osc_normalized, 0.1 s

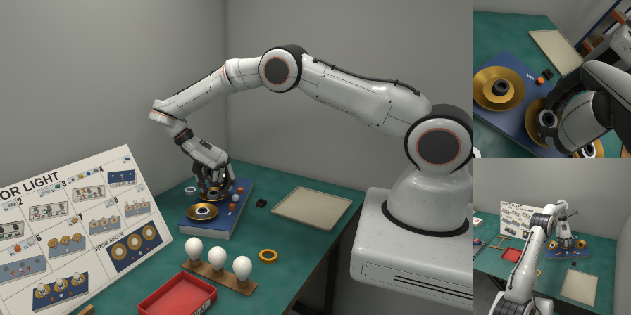R 653 -132 64, 0 -1 -100, -97 -26 0, 33, tips 21 37 176, 33 91 178, 9 92 178, -14 61 79, -31 59 72. Base. Camera 151 775 594, 39 -84 -37, -91 -41 -1

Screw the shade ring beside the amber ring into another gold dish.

[-0.005, 0.004, -0.001, 0.001, 0.001, -0.299, 0.73, 0.000, 0.000, 0.000, 0.000, 0.000, 0.000, 0.000, 0.000, 0.000, 0.000, 0.000, 0.000, 0.000, 0.000, 0.000, 0.000, 0.000, 0.000]
